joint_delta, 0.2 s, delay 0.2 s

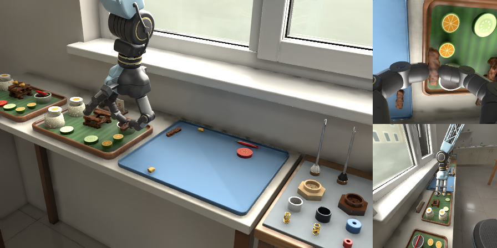R joints 26 48 13 106 -6 28 -97, 681 -142 867, 1 12 -99, 8 99 12, 11, tips 0 -20 158, 30 118 162, 0 15 160, -30 119 162. Torso joints 584. Camera -68 -688 1336, 80 39 -45, 45 -89 2

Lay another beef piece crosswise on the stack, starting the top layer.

R411499499487507503582496t500502498i500500500m500498498r500500500
